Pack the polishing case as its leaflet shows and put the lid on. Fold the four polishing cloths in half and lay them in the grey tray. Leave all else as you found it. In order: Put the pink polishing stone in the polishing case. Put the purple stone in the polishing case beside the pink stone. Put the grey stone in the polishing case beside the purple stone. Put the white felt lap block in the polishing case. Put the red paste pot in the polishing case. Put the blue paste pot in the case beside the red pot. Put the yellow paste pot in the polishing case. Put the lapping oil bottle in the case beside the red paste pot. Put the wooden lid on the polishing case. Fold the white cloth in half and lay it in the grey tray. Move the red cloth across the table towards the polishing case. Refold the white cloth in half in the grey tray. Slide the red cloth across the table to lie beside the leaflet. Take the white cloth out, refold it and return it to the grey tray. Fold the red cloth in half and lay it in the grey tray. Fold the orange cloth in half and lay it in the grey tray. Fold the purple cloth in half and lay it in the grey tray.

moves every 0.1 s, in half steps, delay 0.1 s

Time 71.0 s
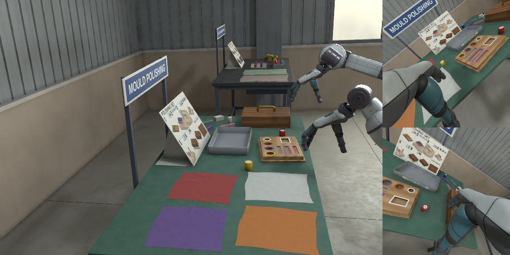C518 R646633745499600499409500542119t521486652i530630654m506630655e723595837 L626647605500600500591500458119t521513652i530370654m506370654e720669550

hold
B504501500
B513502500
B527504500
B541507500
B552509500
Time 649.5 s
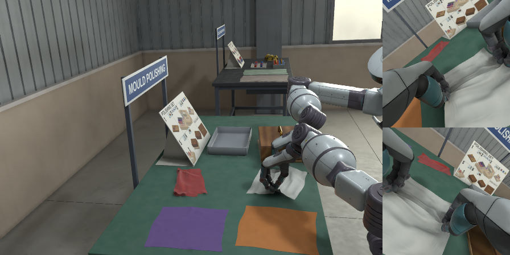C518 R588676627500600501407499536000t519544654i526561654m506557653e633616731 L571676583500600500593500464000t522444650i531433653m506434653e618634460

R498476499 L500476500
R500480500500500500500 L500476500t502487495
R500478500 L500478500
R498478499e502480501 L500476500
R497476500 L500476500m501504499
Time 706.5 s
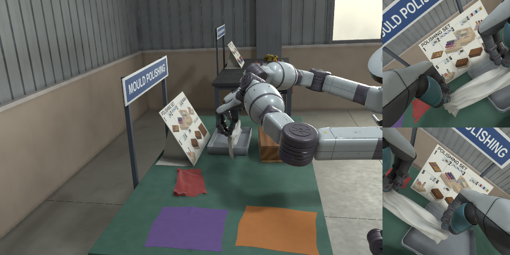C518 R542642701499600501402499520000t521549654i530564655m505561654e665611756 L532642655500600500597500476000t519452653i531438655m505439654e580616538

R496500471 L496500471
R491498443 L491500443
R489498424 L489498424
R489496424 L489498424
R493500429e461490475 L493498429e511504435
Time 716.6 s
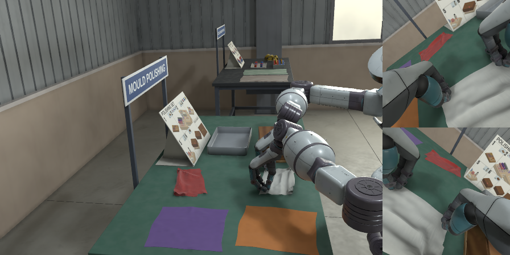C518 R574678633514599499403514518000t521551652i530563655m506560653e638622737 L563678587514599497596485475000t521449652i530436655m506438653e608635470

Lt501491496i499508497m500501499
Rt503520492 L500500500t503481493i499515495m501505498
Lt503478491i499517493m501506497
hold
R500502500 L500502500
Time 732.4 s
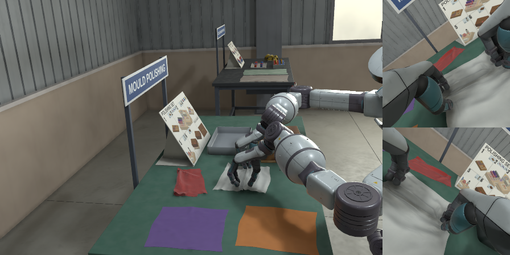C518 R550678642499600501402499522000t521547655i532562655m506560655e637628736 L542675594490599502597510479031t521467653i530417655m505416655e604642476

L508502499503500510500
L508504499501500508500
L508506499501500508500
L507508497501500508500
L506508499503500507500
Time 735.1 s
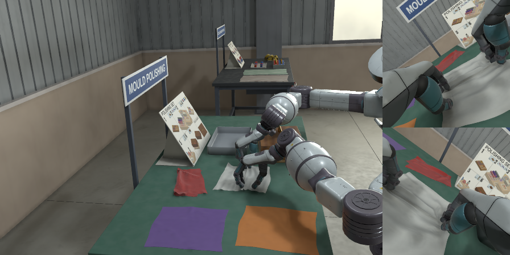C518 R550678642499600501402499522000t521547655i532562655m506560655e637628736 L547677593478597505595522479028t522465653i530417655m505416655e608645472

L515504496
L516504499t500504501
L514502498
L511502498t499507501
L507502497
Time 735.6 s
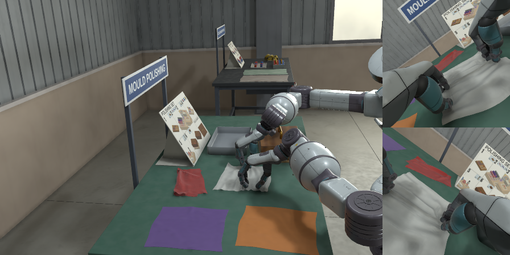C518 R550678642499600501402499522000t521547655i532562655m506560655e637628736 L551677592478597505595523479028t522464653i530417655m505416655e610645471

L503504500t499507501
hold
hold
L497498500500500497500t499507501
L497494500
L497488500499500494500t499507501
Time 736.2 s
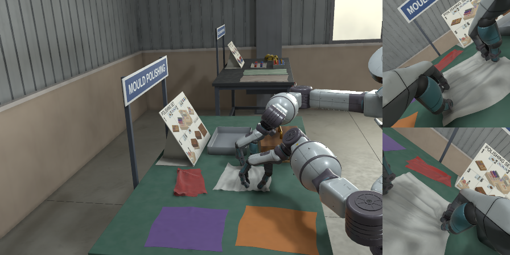C518 R550678642499600501402499522000t521547655i532562655m506560655e637628736 L552677592479598505595521479032t521469654i530417655m505416655e610645471

L497484500499500494500t500500499
L494482501499500494500t500496499
L496488502498500496500
Lt500497500
hold
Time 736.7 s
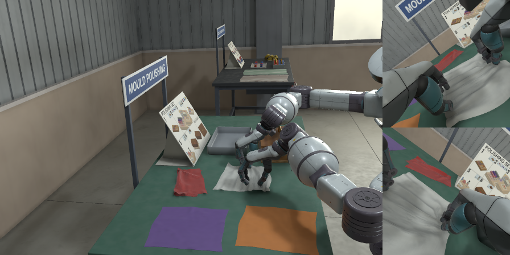C518 R550678642499600501402499522000t521547655i532562655m506560655e637628736 L552674592483598504596518479032t521469653i530417655m505416655e608643472

hold
L498500499
hold
L497500500501500498500t500503500i500497500m500497500
L493500503500500497500t500506500i500493500m500494500
L489500502499500494500i500494500
L483500503499500492500
L481500503499500492500
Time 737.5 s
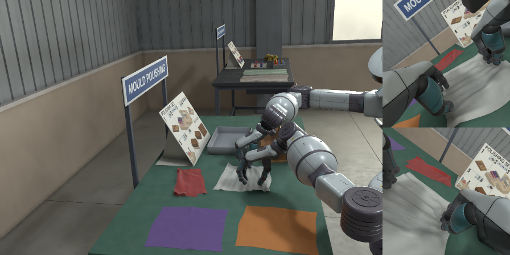C518 R550678642499600501402499522000t521547655i532562655m506560655e637628736 L551673592485599503597516479041t521472653i530411655m505411655e607643473

L478498504497500490500
L478500504497500490500
L475502504498500489500
L477506506498500489500
L478508504499500492500e489490512
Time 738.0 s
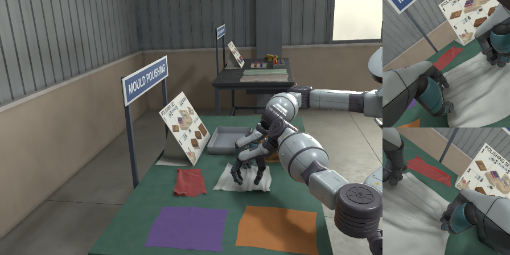C518 R550678642499600501402499522000t521547655i532562655m506560655e637628736 L546673593493600501598507479043t521473653i530410655m505410655e604642476

L482510505499500492500e490494510
L483508503499500494500
L490506503
hold
L500500500500500500500
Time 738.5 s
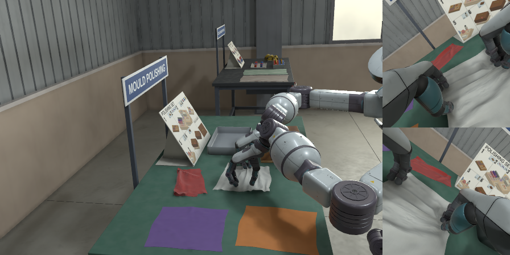C518 R550678642499600501402499522000t521547655i532562655m506560655e637628736 L542675594499600500598501479043t521473653i530410655m505410655e602642479

L500502500
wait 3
L500504500t500501500m500499500
L500508500
L500512500
L500514500
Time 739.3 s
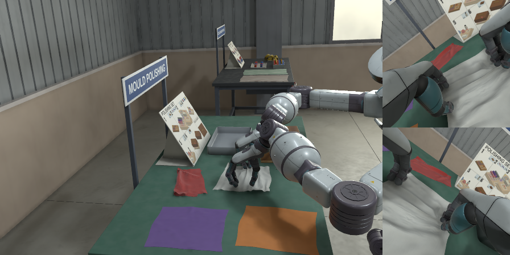C518 R550678642499600501402499522000t521547655i532562655m506560655e637628736 L542676594499600500598501479044t521474653i530410655m505410655e602642479

L500514500
L500512500
hold
hold
hold
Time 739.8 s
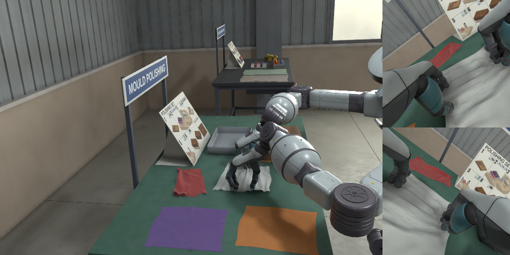C518 R550678642499600501402499522000t521547655i532562655m506560655e637628736 L542678594499600500598501479044t521474653i530410655m505410655e603643479

hold
L497502500
L497506500
L499508502
L500508500
L500508500t501500500m501500500
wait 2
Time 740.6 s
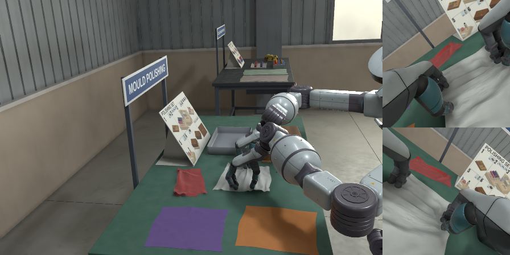C518 R550678642499600501402499522000t521547655i532562655m506560655e637628736 L542679594499600500598501479044t521474653i530410655m506410655e603644479

hold
Lm500500499
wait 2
Lt501497500i500504500m500503501
L500506500t500495500i500505500
Li500506500m500504500
Lt500495500i500507500m500506500
L500508500t500495500i500507500
Li500505499m500505500
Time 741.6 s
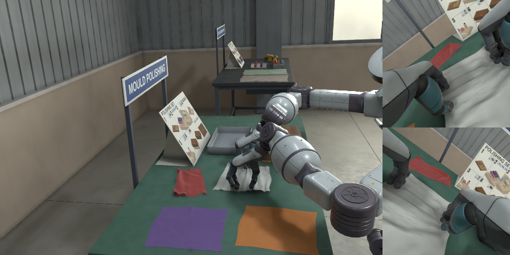C518 R550678642499600501402499522000t521547655i532562655m506560655e637628736 L542678594499600500598501479036t521470653i530413655m506415654e603644479

L500508500500500497500t500496500i500502499m500505500
Lt500496500i500502499m500505500
Lt500496500m500505500
Lt500495500m500506500
Lt500494500m500506500
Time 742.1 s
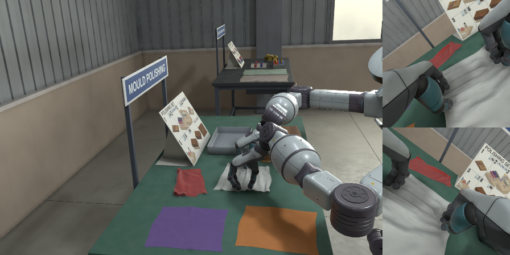C518 R550678642499600501402499522000t521547655i532562655m506560655e637628736 L542679594500600500598500479026t521466654i530417655m506422655e603644479

Lt500493500m500506500
L497506500t500492499m500506499
Lt500491499m500506500
Lt500491499m500505500
Lt501492499m500505500
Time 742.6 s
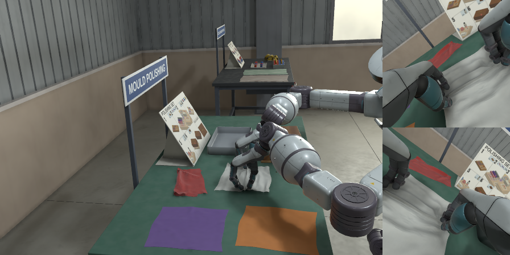C518 R550678642499600501402499522000t521547655i532562655m506560655e637628736 L542678594501600500598500479017t521461654i530417655m506432655e603643479

Lt501491499m500506500
Lt500492499
Lt500492499
Lt500492499
Lt500491499
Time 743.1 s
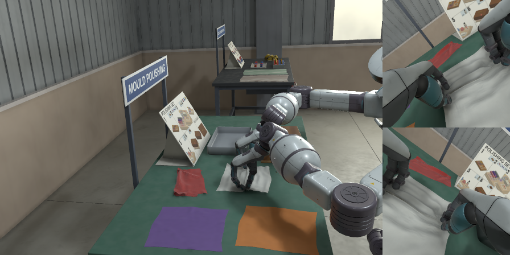C518 R550678642499600501402499522000t521547655i532562655m506560655e637628736 L542678594500600500598500479008t521456654i530417655m506438655e603643479

Lt500491499
Lt501491498i500503500m500502499
Lt502482494i500508498m500505497
Lt503474490i500514496m500508495
L498506499t502474489i500514496m501509495
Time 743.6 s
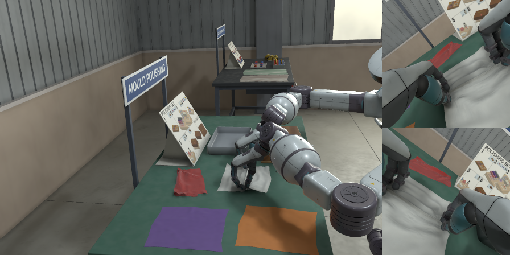C518 R550678642499600501402499522000t521547655i532562655m506560655e637628736 L542678594500600500598500479000t522450654i530419654m506438655e603643479

Lt501481492
Lt500484493i499511497
hold
hold
L497502500
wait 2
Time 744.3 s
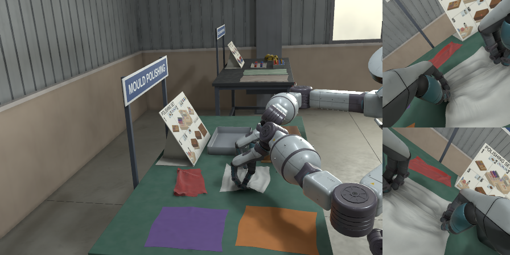C518 R550678642499600501402499522000t521547655i532562655m506560655e637628736 L542678594500600500598500479000t524441651i530422654m507443653e603643479

hold
hold
L500504500
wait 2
L498504499
hold
Lt500487494i500510497m500502498
Lt499499498i500507499m499494500
Lt498513502i500504501m499485502
Lt498518502i500502501m499484502
Lt498518502i500500501m500485502
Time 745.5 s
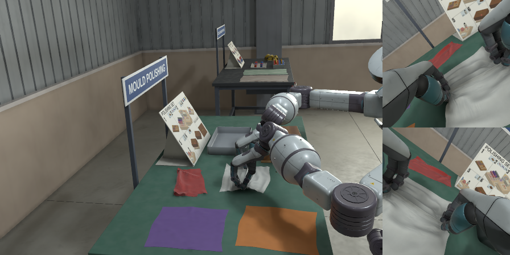C518 R550678642499600501402499522000t521547655i532562655m506560655e637628736 L542678594500600500598500479000t523444651i530425654m506437652e603644479

Lt499509501m500494501
Lt500502500
Lm500501500
hold
hold
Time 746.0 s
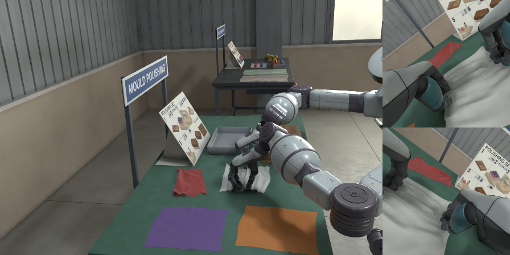C518 R550678642499600501402499522000t521547655i532562655m506560655e637628736 L542678594500600500598500479015t522460653i530425655m506424655e603644479

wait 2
Lt500497500i500504500m500503500
Lt500496500i500506500m500505500
Lt500496500i500506500m500505500
Lt500496500i500507499m500505500
Lt499496500i500506500m500505500
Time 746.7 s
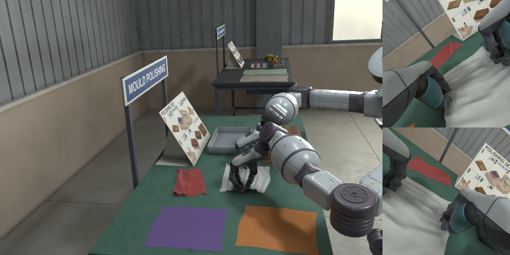C518 R550678642499600501402499522000t521547655i532562655m506560655e637628736 L542678594500600500598500479005t522455653i530431655m506430655e603644479

Lt499496500i500506500m500505500
Lt500496500i500506499m500505500
Lt500495500m500506500
Lt500496500i499504499
Lt501489497i499510497m500503498
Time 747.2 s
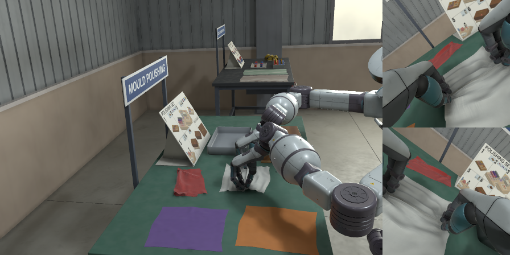C518 R550678642499600501402499522000t521547655i532562655m506560655e637628736 L542678594500600500598500479000t521453654i531435656m506436655e603643479

Lt502480493i499516494m501506496
Lt503472489i499521491m501508495
hold
hold
Li504521492
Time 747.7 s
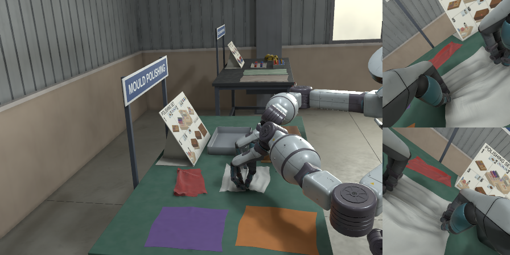C518 R550678642499600501402499522000t521547655i532562655m506560655e637628736 L542678594500600500598500479000t520452654i525435655m506439653e603643479

hold
hold
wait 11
R499502502 L500498500
R500498500 L500494500
R500490500498498499500 L499488502
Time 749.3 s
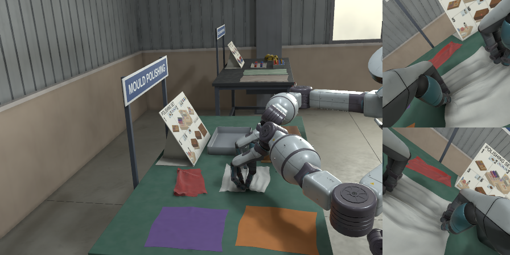C518 R550678642499600501402499522000t521547655i532562655m506560655e637628736 L542678594500600500598500479000t520453654i525435655m506440653e603643479

R501484498 L499482502
R500478500 L499476502499500502500
R501476498 L497474500
R500472497 L497472500
R501474498 L497472500
